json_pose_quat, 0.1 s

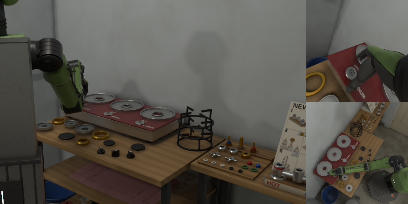R 649 -293 921, 0 0 -100, 92 -39 0, 96, tips 17 -11 123, 23 104 125, 6 103 126, -10 41 66. Base. Camera -1448 -229 1559, 93 -21 -30, -21 -98 2
{"arm": {"position": [0.649, -0.293, 0.921], "rotation": [0.000, -0.833, -0.553, 0.002], "gripper": 0.096, "thumb": [0.017, -0.011, 0.123], "index": [0.023, 0.104, 0.125], "middle": [0.006, 0.103, 0.126], "ring": [-0.010, 0.041, 0.066]}, "base": [0.000, 0.000, 0.000]}

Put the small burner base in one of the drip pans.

{"arm": {"rotation": [0.002, -0.832, -0.554, 0.001], "thumb": [0.015, -0.013, 0.123], "index": [0.023, 0.106, 0.124], "middle": [0.006, 0.106, 0.126], "ring": [-0.010, 0.041, 0.065]}}
